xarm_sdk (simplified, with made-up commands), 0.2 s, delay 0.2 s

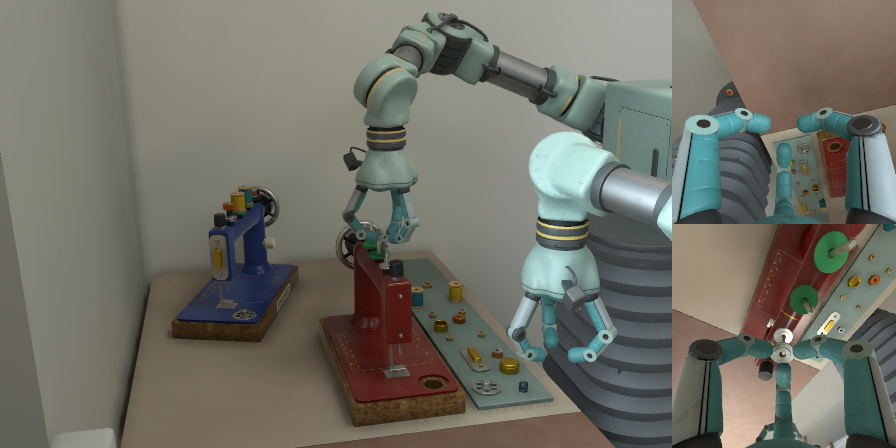R 519 15 239, 0 0 -100, -100 -1 0, 22, tips 0 -22 132, 16 10 132, -14 7 131. L 359 302 168, 0 0 -100, 95 30 0, 33, tips 0 24 133, 21 -12 132, -21 -12 132. Base. Camera 711 1112 600, -10 -95 -29, -99 11 -3
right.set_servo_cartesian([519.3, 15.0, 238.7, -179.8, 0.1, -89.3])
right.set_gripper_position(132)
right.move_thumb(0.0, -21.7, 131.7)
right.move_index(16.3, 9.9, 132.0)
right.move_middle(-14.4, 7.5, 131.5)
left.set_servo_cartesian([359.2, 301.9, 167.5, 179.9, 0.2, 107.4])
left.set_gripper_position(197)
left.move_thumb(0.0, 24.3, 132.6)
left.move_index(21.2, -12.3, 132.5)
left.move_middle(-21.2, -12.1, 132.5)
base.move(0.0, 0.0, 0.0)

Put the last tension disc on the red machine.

right.set_servo_cartesian([518.6, 15.9, 233.3, -179.8, 0.1, -89.3])
right.set_gripper_position(44)
right.move_thumb(0.0, -9.3, 123.3)
right.move_index(0.1, -1.1, 118.9)
right.move_middle(2.4, 1.2, 118.4)
left.set_servo_cartesian([359.3, 302.0, 167.4, 180.0, 0.3, 107.4])
left.set_gripper_position(199)
left.move_thumb(0.0, 24.4, 132.7)
left.move_index(21.4, -12.6, 132.6)
left.move_middle(-21.7, -12.6, 132.6)
base.move(0.1, 0.0, 0.0)
